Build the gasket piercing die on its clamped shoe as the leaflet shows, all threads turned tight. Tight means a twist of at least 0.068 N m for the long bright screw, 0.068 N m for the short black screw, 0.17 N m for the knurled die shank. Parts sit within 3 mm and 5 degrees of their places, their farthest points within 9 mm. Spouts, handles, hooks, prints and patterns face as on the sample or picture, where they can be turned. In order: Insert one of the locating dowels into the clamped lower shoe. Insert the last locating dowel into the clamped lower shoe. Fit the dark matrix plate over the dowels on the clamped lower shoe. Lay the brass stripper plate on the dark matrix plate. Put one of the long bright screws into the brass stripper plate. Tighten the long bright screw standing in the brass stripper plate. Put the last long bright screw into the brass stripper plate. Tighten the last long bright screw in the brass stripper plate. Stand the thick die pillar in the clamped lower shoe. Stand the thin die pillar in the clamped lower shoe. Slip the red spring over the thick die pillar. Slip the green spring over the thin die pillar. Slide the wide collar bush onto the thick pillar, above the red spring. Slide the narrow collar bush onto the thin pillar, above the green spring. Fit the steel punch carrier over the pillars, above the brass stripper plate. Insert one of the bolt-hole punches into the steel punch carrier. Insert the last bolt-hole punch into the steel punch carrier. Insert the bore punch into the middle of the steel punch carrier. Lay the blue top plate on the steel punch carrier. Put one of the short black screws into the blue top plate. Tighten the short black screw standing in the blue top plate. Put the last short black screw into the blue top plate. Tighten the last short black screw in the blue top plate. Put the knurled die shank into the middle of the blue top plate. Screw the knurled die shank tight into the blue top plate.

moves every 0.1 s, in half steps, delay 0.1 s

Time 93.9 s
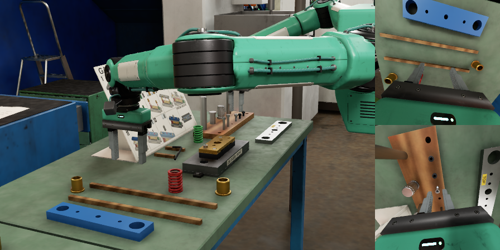C515 R544617715500600501590500457026e631526725 L463604542500600499410500543068e509532463

R500512500
hold
hold
R502498499500500500474
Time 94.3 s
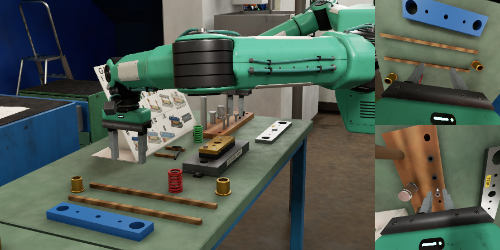C515 R544621716501600500590499457026e630528725 L463604542500600499410500543068e509532463

hold
hold
hold
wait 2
R502478499
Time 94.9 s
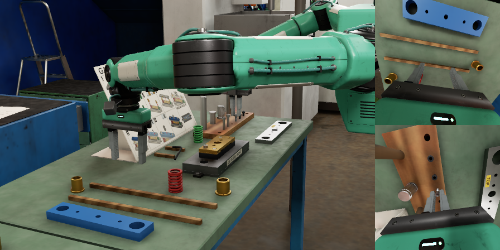C515 R544621716501600500590499457012e630528725 L463604542500600499410500543068e509532463

R502458492501496502500
R498448461501480502500
R492446428500462500500e480472492
R486454401499450498500e463474489
